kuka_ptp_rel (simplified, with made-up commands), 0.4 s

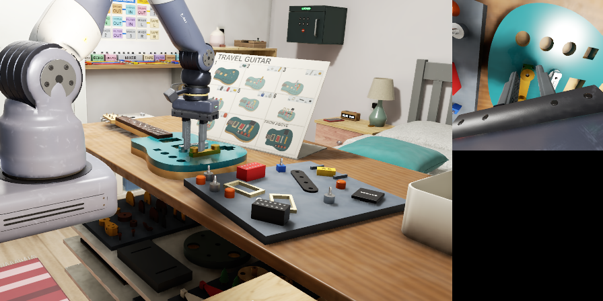R joints -13 40 99 0 41 166, 459 84 67, 0 0 -100, -46 89 0, 31. Torso joints 526. Base. Camera -177 -810 354, 62 74 -26, 78 -63 4

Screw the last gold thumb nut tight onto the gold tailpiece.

PTP_REL {A1 0.06, A2 -0.01, A3 -0.22, A4 0.07, A5 0.28, A6 -10.08}
